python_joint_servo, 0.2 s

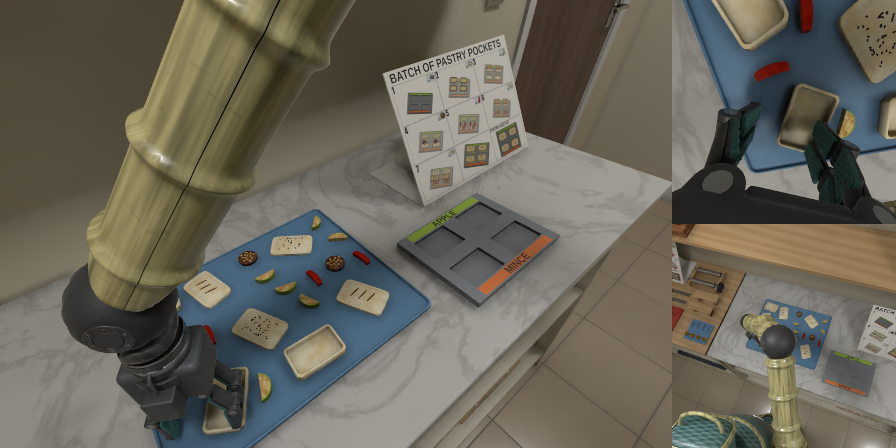R joints 133 -16 40 100 -31 -39 91, 601 229 30, -1 0 -100, -45 -89 0, 69. Torso joints 615. Base. Camera 333 173 499, 64 -41 -65, -57 -82 -6
arm.servo_j([2.321, -0.280, 0.702, 1.746, -0.546, -0.675, 1.595])
arm.gripper.move(0.069)
torso.move(0.615)
base.move(0.000, 0.000, 0.000)

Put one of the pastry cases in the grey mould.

arm.servo_j([2.329, -0.281, 0.701, 1.752, -0.548, -0.662, 1.598])
arm.gripper.move(0.068)
